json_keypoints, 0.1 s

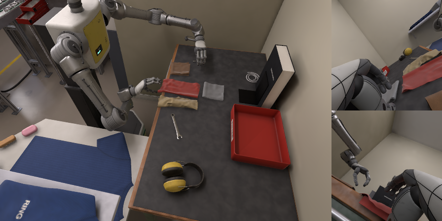R 451 -1 914, 91 28 -31, 30 9 95, 80, tips 11 3 134, 25 99 135, 7 99 135, -12 100 131. L 705 175 1008, 13 -53 -84, -20 81 -55, 29, tips 15 -28 134, 24 -73 135, 7 -73 135, -11 -74 131. Base. Camera 689 -902 1820, -12 61 -78, 98 19 -1
{"right": {"points": [341.7, -33.5, 952.0, 435.8, -5.1, 867.0, 465.7, 4.1, 961.7], "thumb": [10.8, 3.0, 134.3], "index": [25.1, 98.8, 135.5], "middle": [6.8, 98.9, 135.3], "ring": [-11.7, 99.6, 131.3]}, "left": {"points": [688.7, 238.3, 1108.8, 699.9, 194.6, 994.9, 709.7, 154.5, 1021.9], "thumb": [14.8, -27.8, 134.0], "index": [24.5, -73.4, 135.0], "middle": [6.8, -73.3, 135.1], "ring": [-11.1, -73.8, 131.2]}, "base": [0.0, 0.0, 0.000]}

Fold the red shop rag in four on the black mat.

{"right": {"points": [350.7, -33.7, 954.2, 444.8, -5.2, 869.3, 474.7, 3.8, 963.9], "thumb": [10.8, 2.0, 134.3], "index": [25.1, 97.8, 135.5], "middle": [5.8, 98.9, 135.3], "ring": [-11.7, 98.6, 131.3]}, "left": {"points": [688.8, 238.2, 1108.8, 699.9, 194.5, 994.8, 709.7, 154.4, 1021.9], "thumb": [15.1, -27.6, 134.1]}, "base": [-0.1, 0.0, 0.000]}
